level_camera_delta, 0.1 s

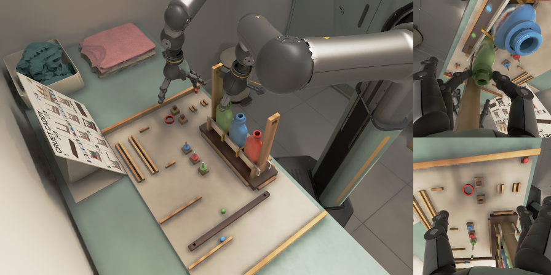R -114 795 809, -1 100 -1, 83 1 56, 126, tips 0 -75 145, 23 103 129, 0 74 147, -23 101 131. L 59 746 707, -22 97 10, -42 0 -91, 34, tips 0 27 145, 23 -84 142, 0 -25 147, -23 -84 142. Base. Camera 949, -1 80 60, 100 1 0

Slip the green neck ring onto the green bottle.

R498502500500506501493t500507500m500492500r500501499 L500501500500500500498i500500500m500500500r500500500 B500500500
